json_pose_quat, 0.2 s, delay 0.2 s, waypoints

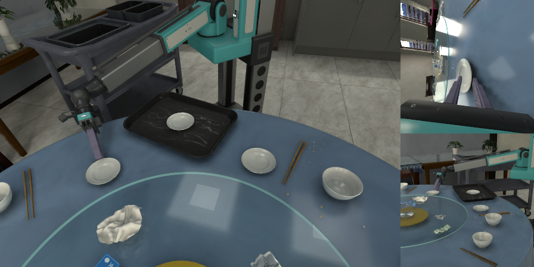R 824 506 31, 2 86 -51, -2 -51 -86, 32. Camera 725 1241 678, -31 -68 -67, -89 45 -5
{"arm": {"position": [0.824, 0.506, 0.031], "rotation": [0.494, -0.869, 0.015, -0.006], "gripper": 0.032}}

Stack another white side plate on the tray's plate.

{"arm": {"position": [0.824, 0.515, 0.029], "rotation": [0.494, -0.870, 0.010, -0.007], "gripper": 0.000}}
